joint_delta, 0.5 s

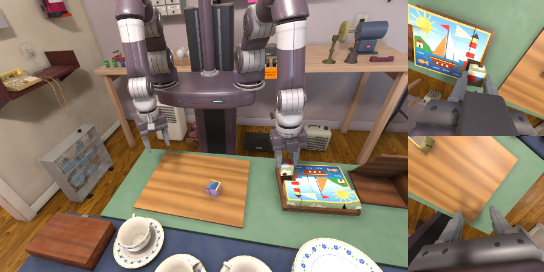R joints -12 20 19 119 1 21 151, 368 -122 901, 0 1 -100, 65 -76 0, 60. L joints 20 33 10 120 -18 16 8, 374 322 871, 0 9 -100, 18 -98 -9, 38. Torso joints 692. Base. Camera 894 202 1357, -78 -22 -59, -20 98 -9

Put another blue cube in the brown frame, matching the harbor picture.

R499500500500494500506500 L488503540473325498615490 B500500500
